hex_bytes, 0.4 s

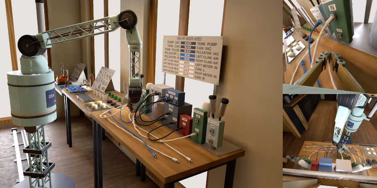R -58 584 1834, -6 63 77, 81 48 -33, 14. Base. Camera 639, 1 24 97, 100 -2 0

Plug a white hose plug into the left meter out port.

89581F8087BB998B04FFF800800800
